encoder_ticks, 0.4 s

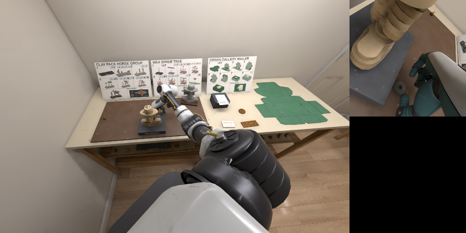R joints 33 27 62 55 -80 -64, 538 -376 36, -1 -1 -100, 64 77 -1, 23, tips 16 20 106, 17 73 107, 6 43 74, -10 40 66, -21 39 60. Torso joints 446. Base. Head -45 50. Camera 47 -60 694, 45 -45 -77, -71 -71 0
2423,2356,2749,2674,1137,1324,23,16,20,106,17,73,107,6,43,74,-10,40,66,-21,39,60,446,0,0,2048,1535,2616

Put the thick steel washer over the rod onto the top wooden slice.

2432,2340,2680,2668,1177,1276,23,16,20,106,17,74,108,6,43,74,-10,40,66,-21,39,60,446,0,0,2048,1536,2616
